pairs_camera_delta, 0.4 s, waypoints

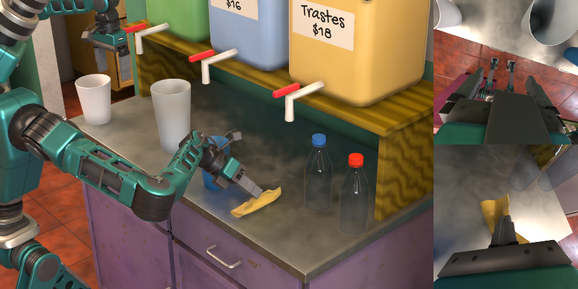R 101 124 1876, 76 58 29, 41 -7 -91, 2. L -293 -209 2060, 5 88 47, 72 29 -63, 94. Camera 1841, -5 -88 -47

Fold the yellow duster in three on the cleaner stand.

R: position x=+5 y=-16 z=-15 rotation rx=+5.9 ry=-0.1 rz=+3.4 grip=-2
